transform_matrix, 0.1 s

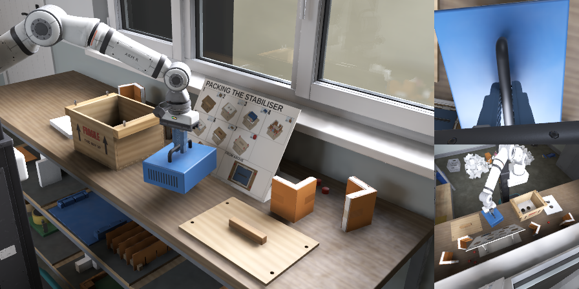R -438 -477 151, -1 0 -100, 96 28 -1, 12. Base. Camera -1394 301 758, 64 -63 -44, -70 -72 1
matrix: -0.277 0.961 -0.007 -0.438 0.961 0.277 0.002 -0.477 0.004 -0.006 -1.000 0.151; gripper: 0.012
base: 0.000 0.000 0.000

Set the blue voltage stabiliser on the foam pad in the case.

matrix: -0.400 0.916 -0.007 -0.413 0.916 0.400 0.001 -0.478 0.004 -0.006 -1.000 0.197; gripper: 0.000
